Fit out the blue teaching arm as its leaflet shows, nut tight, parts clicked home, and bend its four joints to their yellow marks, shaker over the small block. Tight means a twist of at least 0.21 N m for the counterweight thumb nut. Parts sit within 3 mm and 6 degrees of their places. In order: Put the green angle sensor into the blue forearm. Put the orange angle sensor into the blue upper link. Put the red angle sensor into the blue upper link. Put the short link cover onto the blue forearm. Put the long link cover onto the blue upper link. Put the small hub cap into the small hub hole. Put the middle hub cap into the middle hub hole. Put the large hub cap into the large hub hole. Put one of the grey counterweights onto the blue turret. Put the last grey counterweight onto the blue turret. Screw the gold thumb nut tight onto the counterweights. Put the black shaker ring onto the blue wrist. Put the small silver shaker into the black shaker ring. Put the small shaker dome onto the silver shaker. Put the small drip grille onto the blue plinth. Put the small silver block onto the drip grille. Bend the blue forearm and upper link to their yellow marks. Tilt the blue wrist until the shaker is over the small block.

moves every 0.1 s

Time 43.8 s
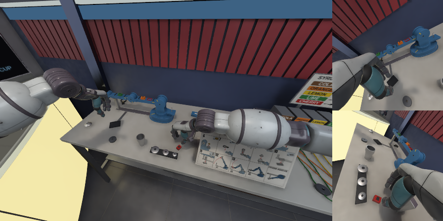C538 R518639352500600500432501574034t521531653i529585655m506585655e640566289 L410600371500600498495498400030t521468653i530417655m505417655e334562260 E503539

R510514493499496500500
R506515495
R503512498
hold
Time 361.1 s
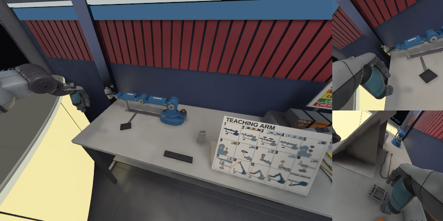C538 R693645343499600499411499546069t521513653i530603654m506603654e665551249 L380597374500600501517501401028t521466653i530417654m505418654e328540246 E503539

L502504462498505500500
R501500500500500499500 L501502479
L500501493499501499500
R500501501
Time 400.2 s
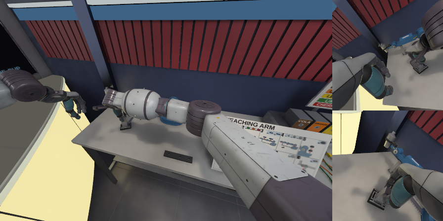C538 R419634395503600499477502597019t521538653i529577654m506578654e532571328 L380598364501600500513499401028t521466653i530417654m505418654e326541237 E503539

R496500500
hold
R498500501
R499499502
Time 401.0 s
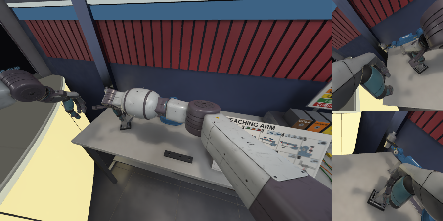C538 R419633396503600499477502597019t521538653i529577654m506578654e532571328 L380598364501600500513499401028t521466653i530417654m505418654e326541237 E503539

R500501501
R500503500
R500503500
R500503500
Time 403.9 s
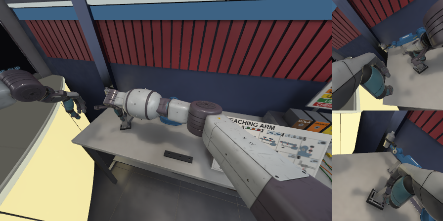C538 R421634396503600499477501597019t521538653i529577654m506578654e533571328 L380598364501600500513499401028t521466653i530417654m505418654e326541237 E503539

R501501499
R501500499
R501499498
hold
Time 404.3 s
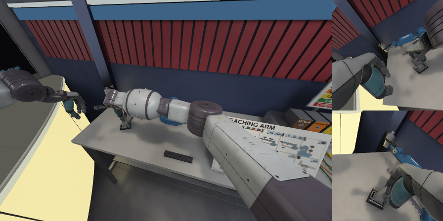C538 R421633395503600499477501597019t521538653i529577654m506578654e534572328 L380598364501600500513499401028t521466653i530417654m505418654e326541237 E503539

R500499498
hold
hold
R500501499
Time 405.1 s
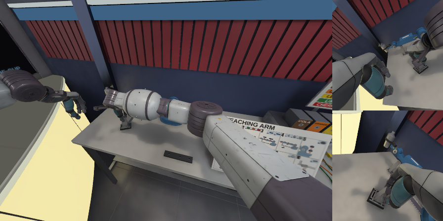C538 R421634395503600499477501597019t521538653i529577654m506578654e534572328 L380598364501600500513499401028t521466653i530417654m505418654e326541237 E503539

hold
R500501499
hold
R500500498
R499500498
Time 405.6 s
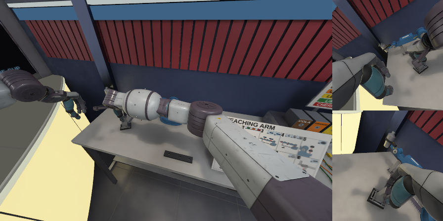C538 R420634394503600499477501597019t521538653i529577654m506578654e534572328 L380598364501600499513499401028t521466653i530417654m505418654e326541237 E503539

R499500499
R498498499
R498499499
R499500499
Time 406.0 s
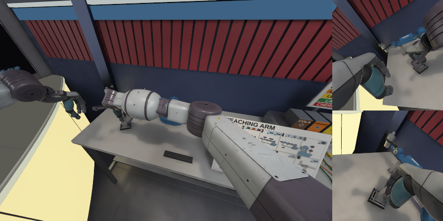C538 R420634394503600499477501597019t521538653i529577654m506578654e533572328 L380598364501600500513499401028t521466653i530417654m505418654e326541237 E503539

R500502500
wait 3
R500500500500500500500
hold
hold
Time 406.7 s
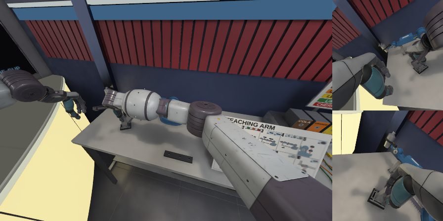C538 R420634394503600500477501597019t521538653i529577654m506578654e533572328 L380598364501600500513499401028t521466653i530417654m505418654e326541237 E503539

hold
R500499500
hold
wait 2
Rt502514496i500492498m501496499 L501500502t500501500i500499500m501499500
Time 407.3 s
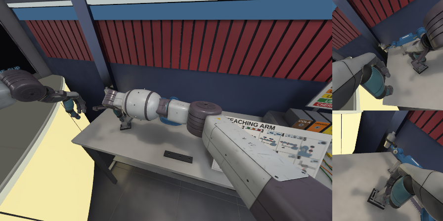C538 R420634394503600500477501597019t521538653i529577654m506578654e533572328 L380598364501600500513499401028t521466653i530417654m505418654e326541237 E503539

R500501499t501507498i500496499m500498499 L506501514500502500500t500505500i500496500m501495500
Rt500499500i500499500m499500500 L512503529500504500500t500508500i500492500m500492500
Ri500501500m499500500 L517505543500506500500t500510500i500490500m500490500
Rm500501500 L520506551500507500500t500511500i500489500m500490500
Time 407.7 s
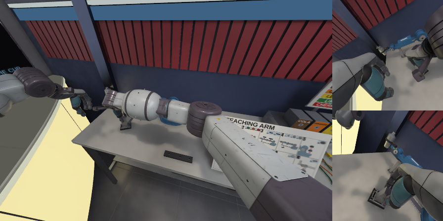C538 R420634394503600500477501597022t521536653i529578655m505578654e533572328 L384599375501600499508499400044t521474653i530410654m506410654e328541248 E503539

Rt500500499i500501500 L521505555500508500500t500509500i500491500m500491500
R500498500t500499500i500502500m501502500 L522505555501508500500t500506500e519495551
R501487500t500494500i500506500m500506500 L521504554501507500500
R503474502500501500500t500498500i500503500m500503500 L521503554501507500500
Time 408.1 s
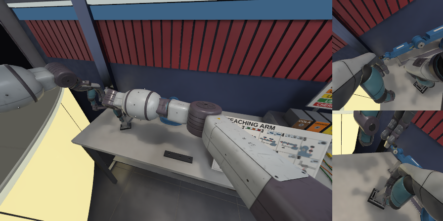C538 R420632394503600500477501597027t521534653i529581655m506582654e534571328 L393601397501600499497499400061t521483653i530401654m506401654e336539270 E503539

R509467506500503500500t501496500i500504500m500504500 L522505555501508499500
R515468511500505500500t501494500i500506500m500506500e509482505 L522506555501508499500e530500548
R523467517500507501500t501491500i500509500m500510500e513478506 L521506556501507500500e532500547
R528465521500509501500t500490500i500511500m500511500e517466508 L521504555502507500500e535502546
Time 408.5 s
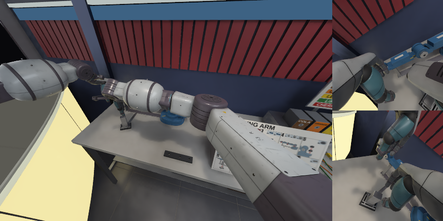C538 R426619399502600500483501599042t521527653i529589655m506590654e537564330 L401604419502600498486498401062t521483653i530401654m506401654e349540291 E503539

R533464522500511501500t500490500i500510500m500510500e518466507 L521504552502507500500e537506543
R535464524500511501500e517473505 L519505548501507500500e537507540
R536467526500512501500e517481503 L515503539501505500500e532506532
R540475528500512501500e516487502 L510504528502504500500e523505523
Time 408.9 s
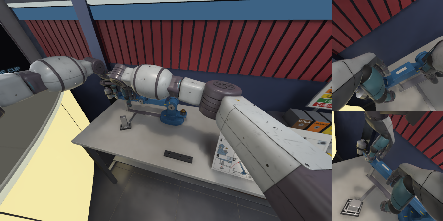C538 R439604408501600500499500600061t521518653i529598655m506599654e545553332 L409605439502600498477499403062t521483653i530401654m506401654e364542307 E503539

R543485530500512501500i500501500e517492501 L506504518
R544494531500512500500e517496500 L504505512501501500500
R542504529500511500500e514501500 L503509507
R539509527501510500500e513504500 L501512505
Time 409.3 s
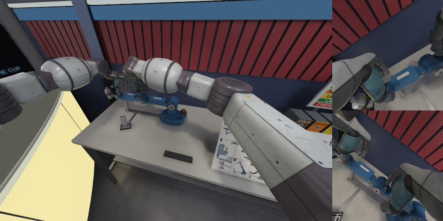C538 R457601421499600499516501599062t521517653i529599655m506599654e551551333 L411608445502600499474499403062t521483653i530401654m506401654e370544312 E503539

R531508523501508501500e510503499 L499506503
R522508516500506501500
R515507510500504500500 L500500499501501500500
R510508506
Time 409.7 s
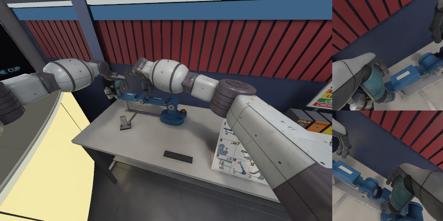C538 R467604428498600499525501597062t521517653i529599655m506600654e554553332 L411609446502600500474500403062t521483653i530401654m506401654e370545312 E503539

R506511504501501500500
R503511503501501500500 L500500501
R501508501
hold
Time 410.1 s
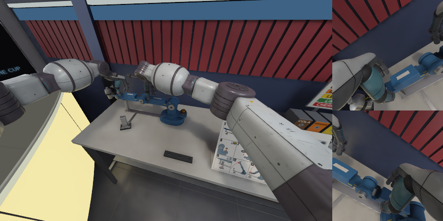C538 R469608430498600500526500596062t521517653i529599655m506600654e555555332 L411609446502600500473500404062t521483653i530401654m506401654e370545312 E503539

R500500500
hold
hold
Re501487502
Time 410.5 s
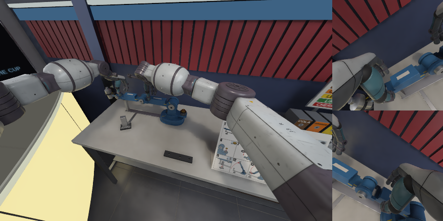C538 R469608430498600500526500596062t521517653i529599655m506600654e555555332 L411609446502600500473500404062t521483653i530401654m506401654e370545313 E503539

R499500500e501475502
Re500469502
Re498470501
Re497471501
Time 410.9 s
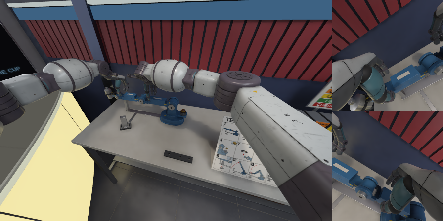C538 R469609430499600501526500596062t521517653i529599655m506600654e555544333 L411609446502600500473500404062t521483653i530401654m506401654e370545312 E503539

Re496470500
Re496473499
hold
hold
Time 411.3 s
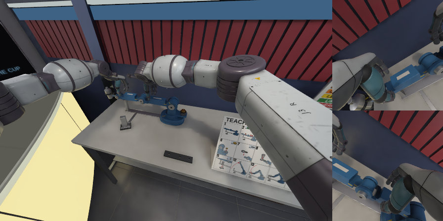C538 R469608430499600501526500597062t521517653i529599655m506600654e554534333 L411609446502600500473500404062t521483653i530401654m506401654e370545312 E503539

hold
hold
hold
R500510500 L500509500
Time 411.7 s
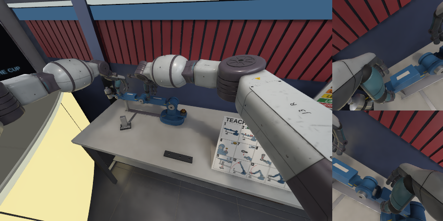C538 R469608430498600500526500596062t521517653i529599655m506600654e553534333 L411609446502600500473500404062t521483653i530401654m506401654e370545312 E503539

R501519501500501500500 L500518500
R500524501 L501523500
R500520501 L501518502
R500517500e497506500 L501515501
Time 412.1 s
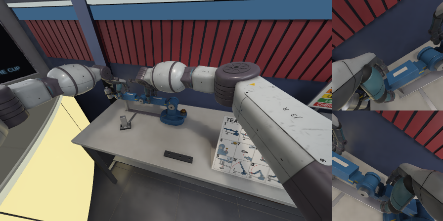C538 R469617430498600500527500596062t521517653i529599655m506600654e553539333 L411618446502600500473500404062t521483653i530401654m506401654e371548312 E503539

R500515500 L500514499
R500509500 L500508499
R500504499
hold
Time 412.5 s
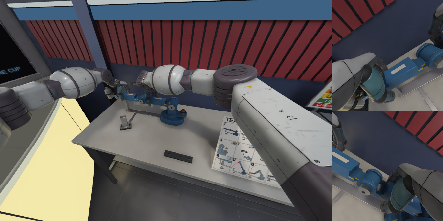C538 R469621430498600500527500596062t521517653i529599655m506600654e552541333 L411621446502600500473500404062t521483653i530401654m506401654e371550313 E503539

Rt500502500i500498500m500499500 Lt500496500i500501500m500502500
Rt500505500i500495500m500496500 Lt500493500i500505500m500505500
Rt500505500
Rt500504500i500495500m500496500 Lt500496500i500505500m500505500
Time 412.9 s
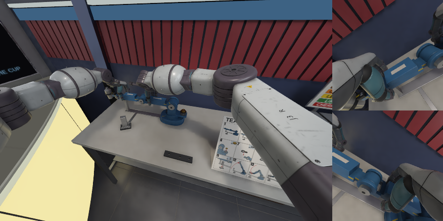C538 R469620430498600500527500596053t522521653i529595655m506596654e552541333 L411621446502600500473500404051t521477653i530405654m506405654e371550313 E503539

Rt500504500i500495500m500496500 Lt500497500i500504500m500505500
Ri500495500m500496500 Lt500497500i500504500m500505500
Rt500503500i500495500m500496500 Lt500497500i500504500m500505500
Rt500503500i500495500m500496500 Lt500497500i500504500m500505500
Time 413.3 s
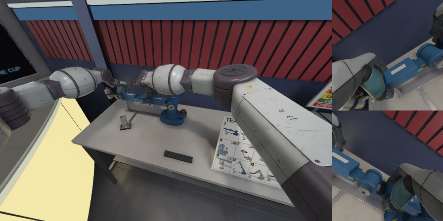C538 R469620430498600500527500596044t522525653i529589655m506591654e552541333 L411621446502600500473500404043t521474653i530410654m506410655e371550313 E503539

Rt500503500i501500500m500496500 Lt500501500i500504500m500499500
Rt500504500m500496501 Li500504501m500499500
Rt500499500m500496501 Lt500499500i500499501m500501500
Rt500510498i500491498m500498499 Lt501487498i500506499m500506499
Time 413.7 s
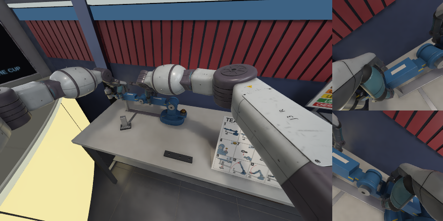C538 R469620430498600500527500596042t522526653i530589655m506588655e552541333 L411621446502600500473500404043t521475653i530412655m506410655e371550313 E503539

Rt501522495i499483496m500494497 Lt502475494i500514496m500510497
Rt503532491i499478494m501490496 Lt503467491i500520494m500512496
hold
Rt503531491i500478494m500489497 Lt503468490i499520494m500513496
L500500500
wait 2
R500497498500499502500 L499496497499498500500
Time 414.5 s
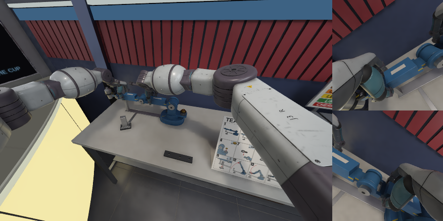C538 R469620430498600500527500596037t522529653i530586654m505587654e552541333 L412621446502600500473500404038t521472653i529414654m505412654e371550313 E503539

R500494497501498503500 L498492493
R500491496502497505500 L498487490500497500500
R500488494502496506500 L498484487500496500500
R501486493502496508500 L498482485500496500500
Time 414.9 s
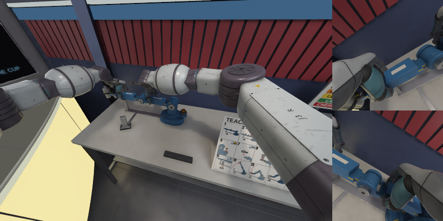C538 R469619428492600502524500597037t522529653i530586654m505587654e558540332 L411617442502600500477500403038t521472653i529414654m505412654e367548309 E503539

R501483493502496509500 L499481484500496500500e486486489
R502481492502495510500e529494497 L500482482499495500500
R503478491502495510500 L501480480499494499500
R504475490502494511500 L502478478500494499500
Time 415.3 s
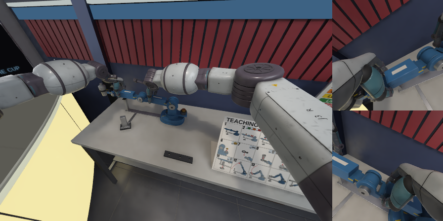C538 R469614425480598504518500598038t521529653i530586655m505587654e569539330 L411608435501600500483500401038t520471653i529414654m505412654e361541304 E503539

R505476489501494512500 L504479476500494499500
R507477490501494513500 L506478476499494499500
R509471490501494513500 L508477477499494499500
R511471490501493513500e535503490 L510477477499494499500
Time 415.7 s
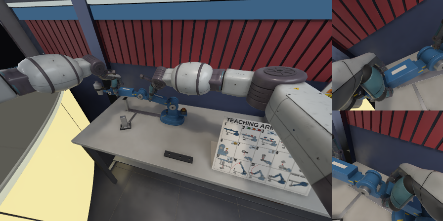C538 R471607422464593503510500600038t521529653i530586655m505587654e583541328 L412599427502600500492500400038t520471653i529414654m505412654e356538298 E503539

R512473490501493514500e534504489 L512477476499494500500
R513476490500493514500e533506488 L513477476499493500500
R514477490500493514500e532507488 L515478476499493499500
R515478491500493514500e530508488 L516479477500494499500
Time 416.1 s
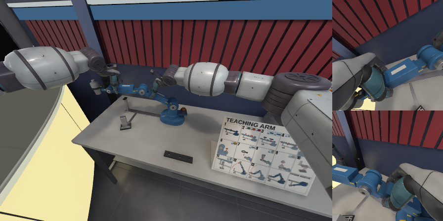C538 R474599418448585499500501600038t521529653i530586655m505587655e596544323 L417590418502600500501500400038t520471653i529414654m505412654e353533294 E503539

R515478492499493514500e528508488 L518480478500494500500
R516479493499493514500e525509488 L520480480499494500500e501488500
R517480493499493513500e523511488 L521481481499494500500
R518481494499493513500e521513488 L522482483500494500500
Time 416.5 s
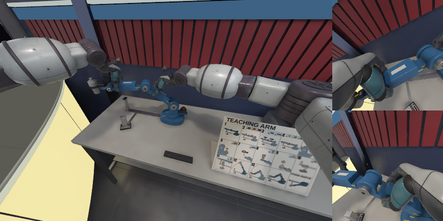C538 R478593415433574493491501600038t521529653i530586655m505587655e606548318 L424581410502600500510500400038t520471653i529414654m505412654e352529293 E503539

R517483495499494513500e518516489 L522484484499494500500
R517484496498494512500e515519490 L522486485499494500500
R517485497498494511500e512521491 L522486486500495500500
R516487498498494510500e509522491 L521489488500496500500
